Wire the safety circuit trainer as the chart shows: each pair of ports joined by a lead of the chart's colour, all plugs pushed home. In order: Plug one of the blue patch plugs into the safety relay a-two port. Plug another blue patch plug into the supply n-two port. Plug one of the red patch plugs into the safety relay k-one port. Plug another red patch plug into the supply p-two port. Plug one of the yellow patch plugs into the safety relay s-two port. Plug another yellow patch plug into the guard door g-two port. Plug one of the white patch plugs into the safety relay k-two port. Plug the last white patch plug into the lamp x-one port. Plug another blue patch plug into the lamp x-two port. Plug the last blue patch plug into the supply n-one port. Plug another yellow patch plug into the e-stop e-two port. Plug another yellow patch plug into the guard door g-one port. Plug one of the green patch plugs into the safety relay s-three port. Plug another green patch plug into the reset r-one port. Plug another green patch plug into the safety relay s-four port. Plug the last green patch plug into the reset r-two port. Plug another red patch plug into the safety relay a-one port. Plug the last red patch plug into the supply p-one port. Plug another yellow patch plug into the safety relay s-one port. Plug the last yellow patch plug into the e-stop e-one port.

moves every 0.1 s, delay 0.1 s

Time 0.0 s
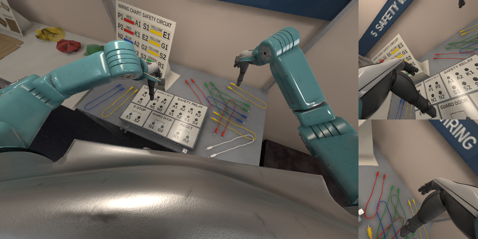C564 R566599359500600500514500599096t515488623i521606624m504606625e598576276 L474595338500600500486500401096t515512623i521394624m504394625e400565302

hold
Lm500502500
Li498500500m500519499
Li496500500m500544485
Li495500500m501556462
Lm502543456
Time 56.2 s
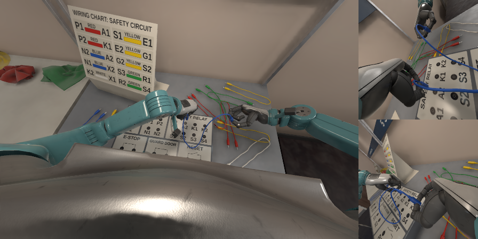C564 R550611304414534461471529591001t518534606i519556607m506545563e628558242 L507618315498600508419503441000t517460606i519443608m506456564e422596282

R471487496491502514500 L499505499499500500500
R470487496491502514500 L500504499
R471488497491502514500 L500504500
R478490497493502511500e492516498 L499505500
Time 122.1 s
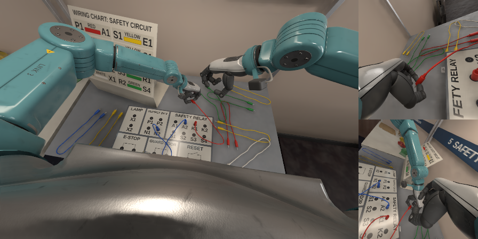C564 R525579318488599491433498574011t518528606i518566607m506543575e615539278 L513628341501598479415490449001t518465606i518442608m506457567e432544319

R477496500498501502500 L476472475482496496500
R477497499498501502500 L477476476482495495500
R477498499498501501500 L478478478482495494500m500499498
R477499499499501501500 L478480480482495494500
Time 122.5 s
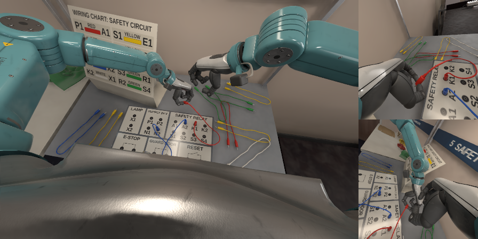C564 R515577318485598489434499576011t518528606i518566607m506543575e608539285 L504616329509589456417482446000t517465606i518442608m507457564e416540317

R477499500499501502500e482498513 L479482482482495494500
R477500500498502502500 L479484482483495494500
R477500500498502502500 L480485483483495493500
R476501499 L480486484483495493500
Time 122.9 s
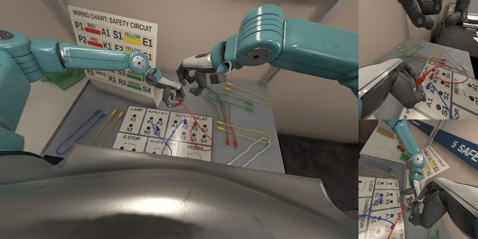C564 R505577318483598487436499577011t518528606i518566607m506543575e600539291 L495608320521575437420476445001t517465606i518442608m507456563e403543310

R476501499499501502500 L480486486484494493500
R477501499499501502500 L481487487484494493500
R477502499498501502500 L481488487484494492500
R477503499 L481489487484494492500
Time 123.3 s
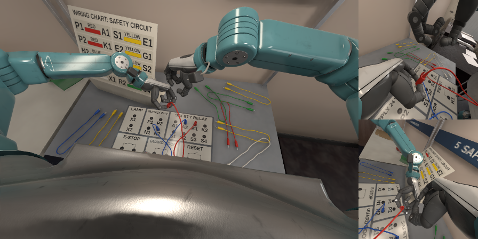C564 R494577318480597485437499578011t518528606i518566607m506543575e592540296 L487601313534555424422471445001t517465606i518442608m507456563e392546303

R477503499499501502500 L481490488484494493500
R477503499499501502500 L481490490484493493500
R478504499498502502500 L481491491485493492500
R481504499 L480493493485493492500
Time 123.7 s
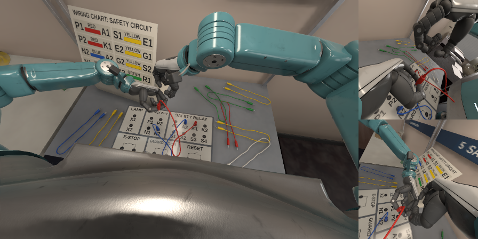C564 R484578317478596483438500579011t518528606i518566607m506543575e583542299 L479595308546532417424467444001t517465606i518442608m507456563e384549294

R485504499499501501500e489501503 L481496500485493492500
R490503500e492500502 L485499506485493492500e496512489
R492503500500500501500e493501502 L491501509488495494500e500514493
R492504500 L497503507492497496500e502512497
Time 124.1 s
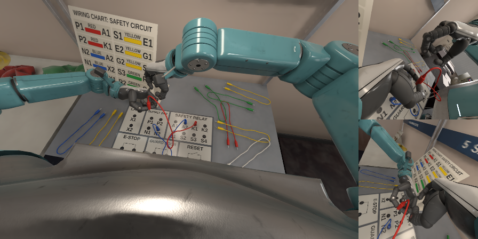C564 R478580317476595482440500580011t518528606i518566607m506543575e577543301 L472592307558508419426464444001t517465606i518442608m507456563e379552287

R494503499 L500502504e502508499
L501502502499499499500t502494498i502508496m500499500
R500501500
L500500500
